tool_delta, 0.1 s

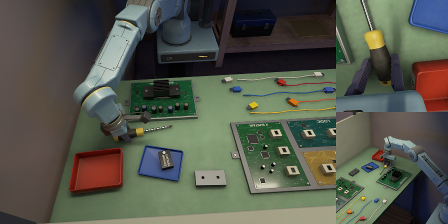R -144 551 321, 22 97 -3, 24 -8 -97, 40. Camera 570, -2 79 61, 100 3 0

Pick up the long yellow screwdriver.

R500499499500500500500
